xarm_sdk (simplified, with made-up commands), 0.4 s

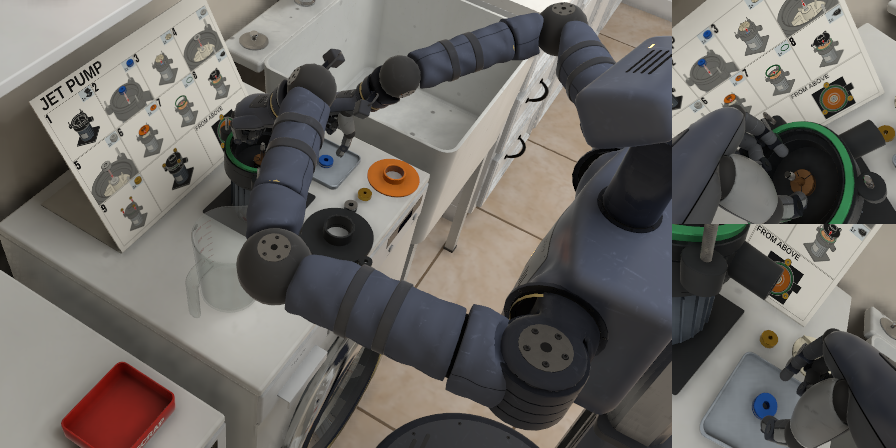R 575 -229 55, 0 12 -99, 100 0 0, 25, tips 15 19 125, 15 75 126, 7 43 74, -10 41 66, -21 39 59. L 622 -63 162, 0 -12 -99, -100 0 0, 25, tips 15 -19 125, 15 -75 125, 6 -43 74, -10 -40 66, -22 -39 59. Base. Camera 118 760 1059, 26 -61 -75, -87 -49 11
right.set_servo_cartesian([575.5, -229.3, 54.9, -179.8, -6.9, 90.1])
right.set_gripper_position(223)
right.move_thumb(14.8, 19.0, 124.6)
right.move_index(14.8, 74.8, 125.7)
right.move_middle(6.7, 43.4, 73.7)
right.move_ring(-9.8, 40.7, 65.6)
right.move_little(-21.0, 38.8, 59.4)
left.set_servo_cartesian([622.0, -62.7, 162.4, 179.8, -6.8, -90.0])
left.set_gripper_position(221)
left.move_thumb(14.6, -19.1, 124.5)
left.move_index(15.0, -74.8, 125.4)
left.move_middle(6.2, -43.3, 74.1)
left.move_ring(-10.1, -40.0, 65.8)
left.move_little(-21.5, -39.1, 59.4)
base.move(0.0, 0.0, 0.0)

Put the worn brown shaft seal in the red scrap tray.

right.set_servo_cartesian([575.5, -229.3, 54.8, -179.8, -6.9, 90.2])
right.set_gripper_position(222)
right.move_thumb(14.7, 19.1, 124.6)
right.move_index(14.8, 74.9, 125.7)
right.move_middle(6.7, 43.5, 73.9)
right.move_ring(-9.8, 40.7, 65.5)
right.move_little(-20.7, 38.9, 59.4)
left.set_servo_cartesian([622.8, -63.0, 127.8, 179.8, -6.7, -90.0])
left.set_gripper_position(219)
left.move_thumb(14.3, -18.8, 124.5)
left.move_index(15.6, -74.7, 125.3)
left.move_middle(6.1, -43.4, 75.0)
left.move_ring(-10.2, -40.2, 65.5)
left.move_little(-21.2, -39.1, 60.2)
base.move(-0.1, 0.0, 0.0)
